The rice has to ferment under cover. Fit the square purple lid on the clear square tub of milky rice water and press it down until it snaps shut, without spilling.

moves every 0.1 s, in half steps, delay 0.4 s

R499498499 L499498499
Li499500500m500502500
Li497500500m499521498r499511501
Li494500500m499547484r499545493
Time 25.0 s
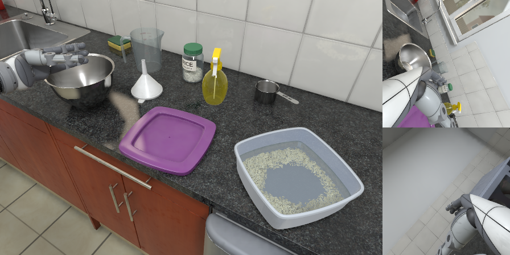C541 R573549300474496597595481524104t509490633i525612635m507613635r489613631e555528168 L440568397595496531528468410104t509510633i525388635m506387635r489387631e331612348

Li493500500m500559458r500563468
Lm501542454r501555444
Li497500500m501518466r502526449
Lm501504486
Lm500502493
Lt500498501i499503501m500500495r500500497
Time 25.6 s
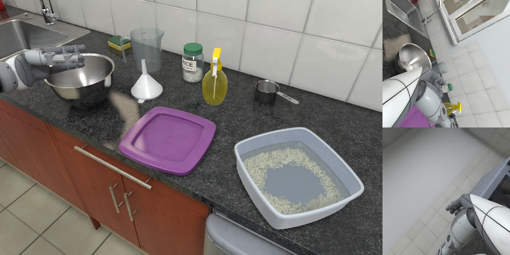C541 R573549301474496597595481524104t509490633i525612635m507613635r489613631e555528168 L439568397595496531528467410078t509510633i518387634m505444607r487443613e331612348

L507508493503502503500t501494501i500507501
L518520487502506509500t501491501i500510501
L528530483505512514500t501490500i500510500
L533534480506516519500i500510500
L533536480508518523500i500510497
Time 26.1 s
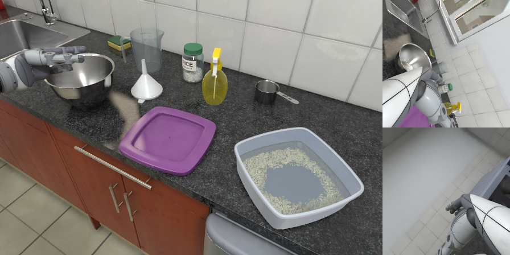C541 R573549301474496597595481524104t509490633i525612635m507613635r489613631e555528168 L440569397595496531528468410072t509509633i516389635m506453581r489457572e331612348

L533536480510520526500t500498498i500511493
L533536480510522526500t501495500i500510490
L533534480509522527500t502491497i500510491
L530532483510520529500t502490493i500504495
L530530483510522529500t503489490i501504498
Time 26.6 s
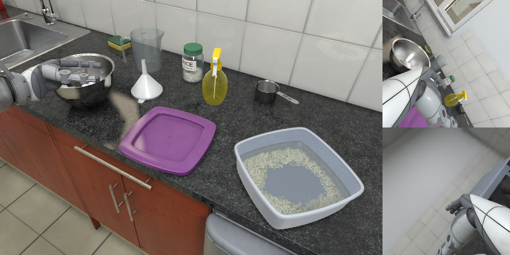C541 R573549300474496597595481524104t509490633i525612635m507613635r489613631e555528168 L449580392598513517519479404050t511498634i516410633m506453580r489457571e330609349

L530528483509522527500t502490491i500502499
L529528484509520527500t500495500i500505499m500500499
L529530484509522527500t500490502i502512497m500500497r500499498
L528530483509522527500t500502499i500499500m500501500r500499500
L529530484510522529500t500500496
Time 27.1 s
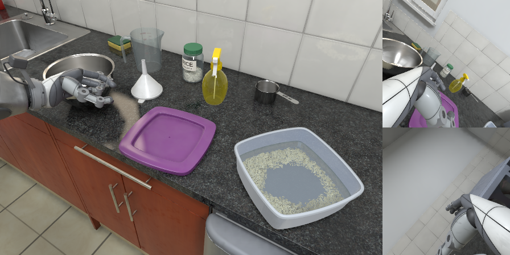C541 R573549300475496597595481524104t509490633i525612635m507613635r489613631e555528168 L458590387593538500503491400030t514483624i517419624m506453580r489457571e332599354

L529532484512522527500t500502496m500500502
L529534484510520526500
L529536484509520527500
L529540484509522527500
L529544484509522527500
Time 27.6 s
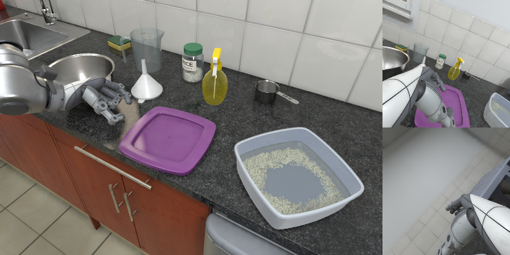C541 R573549300475496597595481524104t509490633i525612635m507613635r489613631e555528168 L466600382578561487484499401027t515480622i517420623m506453580r489456571e340594362

L526550484509520524500
L525554485509518524500
L519556488508514520500
L513556491505508512500
L507550493503504506500
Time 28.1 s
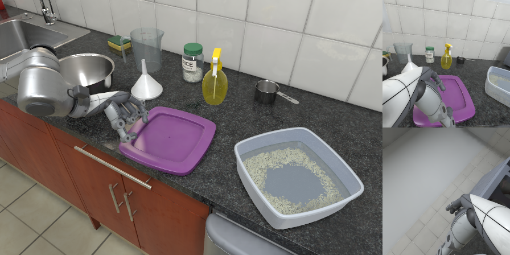C541 R573549300475496597595481524104t509490633i525612635m507613635r489613631e555528168 L473612378559578480466501406027t515479622i517420623m506453580r489456571e349595369

R497498497 L502542496
L499528499
hold
L499500499
hold
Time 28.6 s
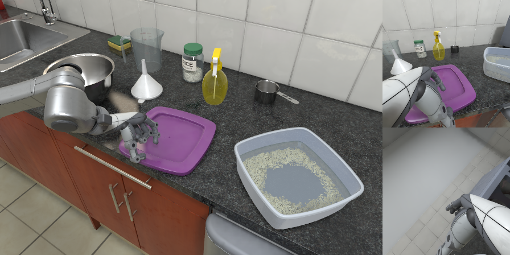C541 R573549300474496597595481524104t509490633i525612635m507613635r489613631e555528168 L477628376546586479457500410027t515479622i517420623m506453580r489456571e357602372

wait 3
L497496497
hold
hold
L497500500
L497512503
L497524503
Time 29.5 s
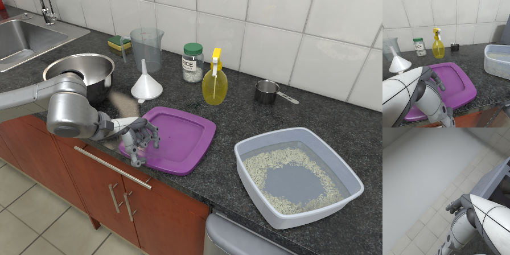C541 R573549300474496597595481524104t509490633i525612635m507613635r489613631e555528168 L477630376546586479458500409027t515479622i517420623m506453580r489456571e357603371

L496530501
L496528501
L497522500
L499514499
L499506499
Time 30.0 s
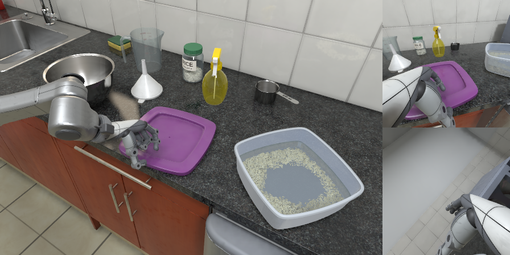C541 R573549300474496597595481524104t509490633i525612635m507613635r489613631e555528168 L476634376546586479458500409027t515479622i517420623m506453580r489456571e356605370

hold
hold
Lt501496500i500503500
Lt501495500i500504500
Lt501495500
L499500499t501496501i501504501
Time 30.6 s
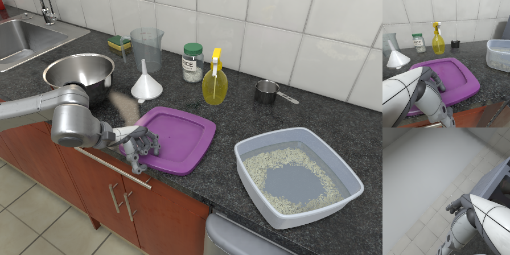C541 R573549300474496597595481524104t509490633i525612635m507613635r489613631e555528168 L476638377546586479458500409027t515479622i517420623m506453580r489456571e355607369

Lt500496501i500504501
L499500499500502500500t500496500
Lt500499500i500501500
Lt501494498i501506498m500500498r500500499
Lt501489497i502511496m500500496r500500497
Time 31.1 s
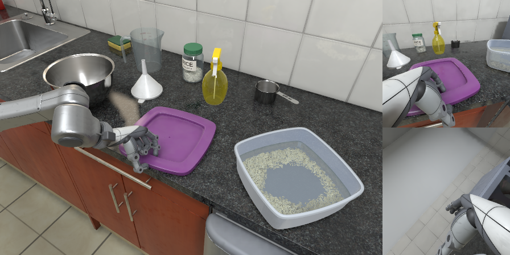C541 R573549300474496597595481524104t509490633i525612635m507613635r489613631e555528168 L476638377546586479458500409019t516473622i517424623m506453580r489456571e356607369

Lt501485496i502515495
Lt501486496m500500497r500500497
Lt501487497i502513496m500500497r500500497
Lt501485496i502514495m500500497r500500497
Lt501485496m500500497r500499497
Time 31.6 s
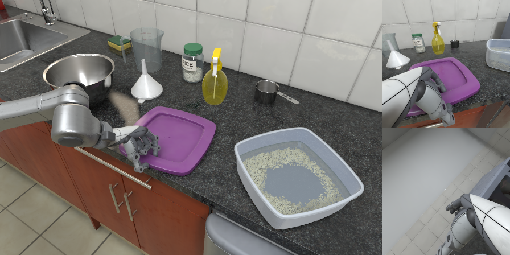C541 R573549300474496597595481524104t509490633i525612635m507613635r489613631e555528168 L476638377546586478457500410016t516471622i518426623m506453577r489456569e355607369

Lt501485496m500500497r500499497
L500492497t501486496m500500497r500499497
L500478497t501486496m500500497r500499497
L503462497t500490497i501510497m500500497r500499497
L503448497500502500500t501489497i502511497
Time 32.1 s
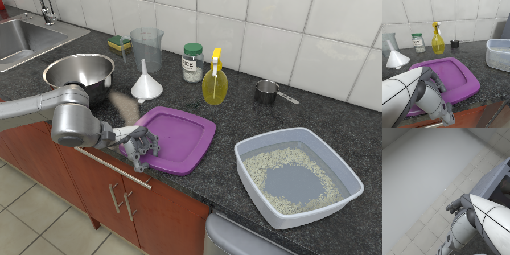C541 R573549300474496597595481524104t509490633i525612635m507613635r489613631e555528168 L476638377546586478457500410015t516471622i517426623m506453573r489455565e355607369

L500430497499508501500t500490497i501510497m500499498r500499499
L499416499499516501500t500489497i502512496
L507410499497524503500t500487497i502514495e518466516
L520412495496530504500t501486496i503515494
L534426490496534504500t501486496
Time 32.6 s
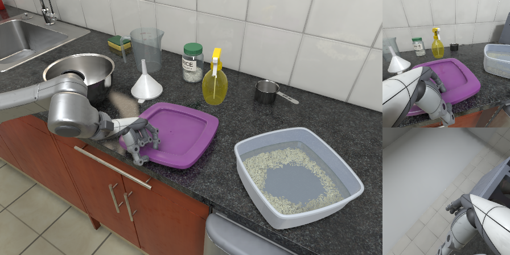C541 R573549300474496597595481524104t509490633i525612635m507613635r489613631e555528168 L477627376544586477455499411016t516471622i517425624m507452569r489454560e357600372

L547446486497536503500t501486496
L555468482497536503500t501486496
L557484483496536504500t501486496
L557490485496534504500t501486496
L559494487497532503500t501486496
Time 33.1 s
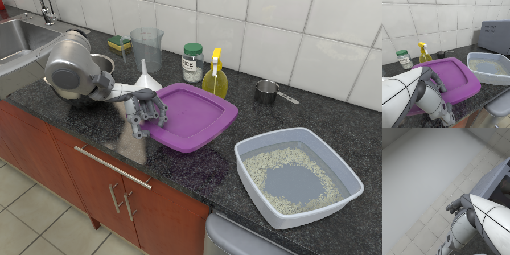C541 R573549300475496597595481524104t509490633i525612635m507613635r489613631e555528168 L484606374533587463432494427016t516471622i518426623m507452568r489453560e369593378

L559496487497530503500t501486496
L557496485497526503500t501486496
L556496484499522501500t501486496
L553496484500518500500t501486496
L545496483500514500500t501486496
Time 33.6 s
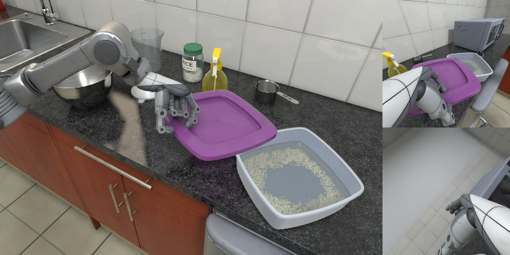C541 R573549300475496597595481524104t509490633i525612635m507613635r489613631e555527168 L498604370516586452414489451016t516471622i518426623m507452568r489453560e387594382

L535498487500508500500t501486496
L522498491499504499500t501486496
L507498496t501486496
Lt501486496
Lt501486496
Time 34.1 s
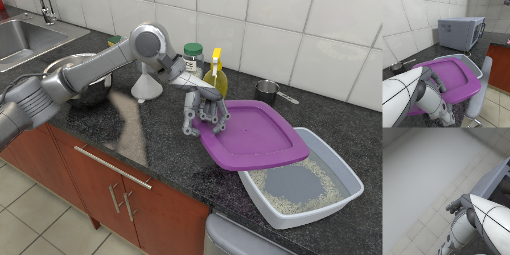C541 R573549300475496597595481524104t509490633i525612635m507613635r489613631e555527168 L513603366504586449406486468016t516471622i518426623m507452568r489453560e409594383

Lt501486496
Lt501486496
L500498497t501486496
L510498491501500499500t501486496
L526498481t501486496
L544498474503498500500t501486496
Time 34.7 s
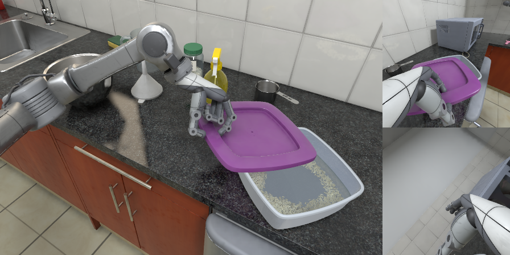C541 R573549300474496597595481524104t509490633i525612635m507613635r489613631e555527168 L514603365504585448406486469016t516471622i518426623m507452568r489453560e410594383

L554498467504496499500t501486496
L560498461504496499500t501486496
L564498460504498499500t501486496
L561498463t501486496
L551504467501498499500t501486496
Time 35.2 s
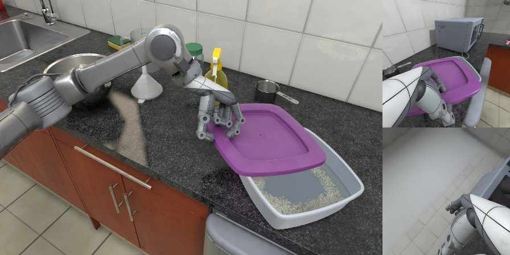C541 R573549300475496597595481524104t509490633i525612635m507613635r489613631e555527168 L522603361505586449406486468016t516471622i518426623m507452568r489453560e419592382

L538510473t501486496
L529520481t500488497i501512496
L515522489t500489497i501511496
L503522494t500494498i500506498
L499518499t500494499
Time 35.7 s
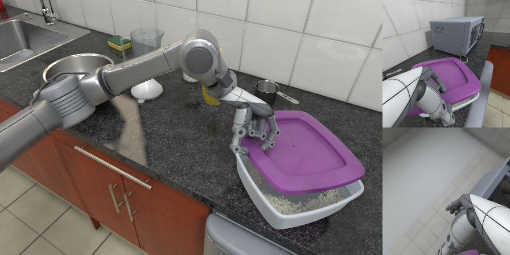C541 R573549300475496597595481524104t509490633i525612635m507613635r489613631e555527168 L538604352505587451407487467016t516471622i518426623m507452568r489453560e431590379

L497516500t500494499
L496512498t500494499
L493506498
L489502497
L485502495
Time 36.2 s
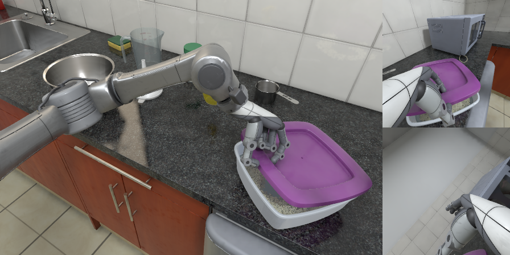C541 R573549300474496597595481524104t509490633i525612635m507613635r489613631e555527168 L542610349506587451407487466016t516471622i517425623m507452568r489453560e435593377

L482504495501500499500
L483504494e490516501
L487506495502500496500t500494499i501507498
L490510498500500494500t500494499
L492512500500500494500t500494499
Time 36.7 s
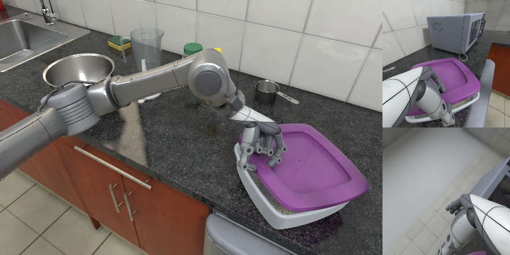C541 R573549300474496597595481524104t509490633i525612635m507613635r489613631e555527168 L541612349506587452407487466016t516471622i517425623m507452568r489453560e433594378

L493512498503500494500t500493498
L494512497503500494500t500493498
L496510498502500493500t500493498i501508497
L496508498502500493500t500494499i501507498
L496506498t499494499
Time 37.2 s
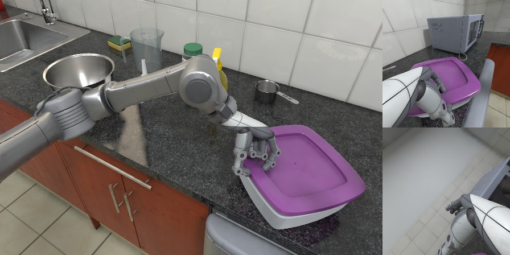C541 R573549300474496597595481524104t509490633i525612635m507613635r489613631e555528167 L538616348510588453406492466016t516471623i517425623m507452568r489453560e429599378

L499506499502500496500t499494499
L500504500502500496500t499494498
L500500500t499494498
L500500500500500497500t499494498
Lt499494499
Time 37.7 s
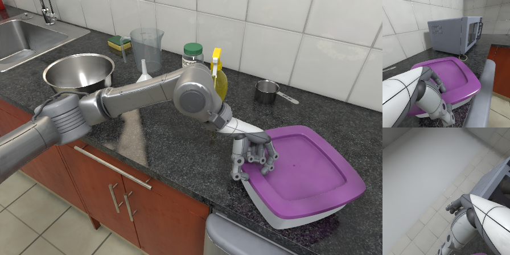C541 R573549300474496597595481524104t509490633i525612635m507613635r489613631e555528167 L538618348514588454406497466016t516471622i517425624m507452568r489453560e427602378

Lt499492498
Lt500491498i502508497
Lt500489497i502510496
Lt500491498i501508497
Lt500497499i500502499
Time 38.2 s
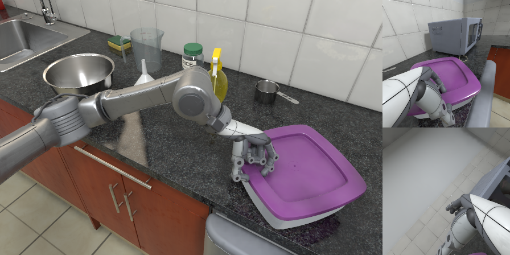C541 R573549300474496597595481524104t509490633i525612635m507613635r489613631e555528168 L539619348516588455406499466016t516472622i517426623m507452568r489453560e426603378

Lt500501500i500499500
hold
Lt500501500i500499500
Lt500501500i500499500
Lt499503500i499496500
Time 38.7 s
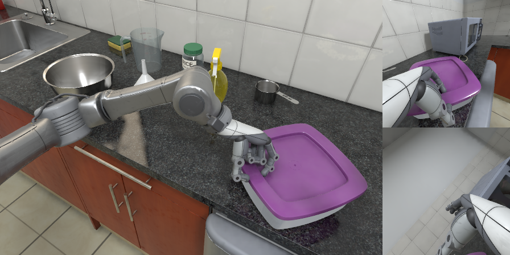C541 R573549300474496597595481524104t509490633i525612635m507613635r489613631e555528168 L539619348516588455406499466017t516472622i517426623m507452568r489453560e426603378

Lt499506500i499495500m500501504r500501503
Lt499507500m500501507r500503506
Lt500504500i500497500m500502508r500503507
Lt500501500m500500507r500502507
L497496500t500499500m500500505
L497494500m500499504r500500503
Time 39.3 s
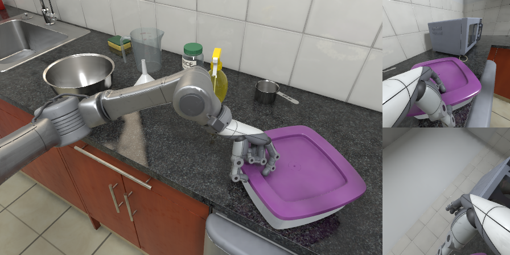C541 R573549300474496597595481524104t509490633i525612635m507613635r489613631e555528167 L539619348516588455406499466024t515477622i517422623m507452570r489454562e426603378

L500482500t500499500m500500502
L504472502
L521468508r500500501
L539470513499500499500
L557484521494502497500
